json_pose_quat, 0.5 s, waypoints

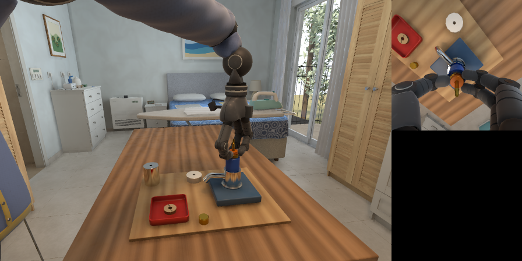R 837 89 952, 0 1 -100, 66 75 0, 21, tips 0 -24 158, 15 19 160, -15 20 161. Base. Camera 698 -468 1197, 5 96 -28, 100 -5 -1
{"arm": {"position": [0.837, 0.089, 0.952], "rotation": [0.002, -0.355, -0.935, -0.003], "gripper": 0.021, "thumb": [0.000, -0.024, 0.158], "index": [0.015, 0.019, 0.160], "middle": [-0.015, 0.020, 0.161]}, "base": [0.000, 0.000, 0.000]}

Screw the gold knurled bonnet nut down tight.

{"arm": {"position": [0.839, 0.088, 0.951], "rotation": [-0.001, -0.656, -0.755, -0.003], "gripper": 0.006, "thumb": [0.000, -0.016, 0.154], "index": [0.015, 0.012, 0.157], "middle": [-0.015, 0.010, 0.156]}}
